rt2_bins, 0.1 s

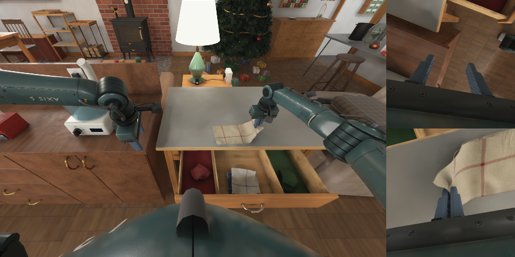R 630 -323 824, 11 -4 -99, -3 100 -5, 3. L 439 188 941, 21 2 -98, -97 -10 -21, 62. Base. Head 0 45. Camera 111 0 1319, 71 0 -71, 0 -100 0

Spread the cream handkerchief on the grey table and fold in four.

0 127 134 132 125 128 128 252 128 128 128 128 128 128 112 128 128 128 128 128
